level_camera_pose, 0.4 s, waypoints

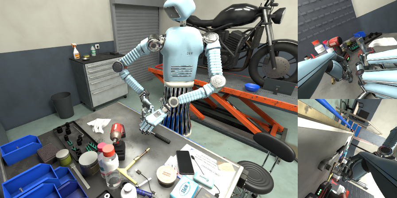R -40 604 873, -65 26 -72, 75 5 -66, 8, tips 17 74 127, 25 98 127, 6 99 127, -12 101 122, -27 95 106. L -19 628 789, -15 97 21, 80 0 59, 14, tips 16 -75 127, 25 -104 127, 6 -107 127, -11 -99 123, -28 -101 106. Camera 702, 0 46 89, 100 1 0
R490651468435526428575505434008t500500500i500500500m500500500r500500500l500500500 L495657447485597521580500559014t500500500i500500500m500500500r500500500l500500500

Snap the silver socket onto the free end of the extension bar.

R490652468435526428575506434000t501517493i498489497m500492497r500498499 L495657447485597521580500559000t503476489i498517495m500514496
